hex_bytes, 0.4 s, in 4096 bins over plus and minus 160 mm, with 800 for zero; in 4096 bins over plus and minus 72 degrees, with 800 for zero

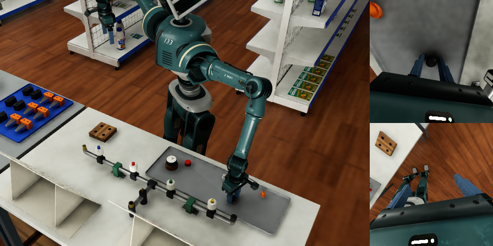R -381 901 1747, 0 100 0, -44 0 90, 110. L 218 1269 1013, 0 100 0, -74 0 -67, 36. Base. Camera 2127, 1 65 76, 100 -1 0

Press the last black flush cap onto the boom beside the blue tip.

8008008008008008000008008027FD800800800E22800800800
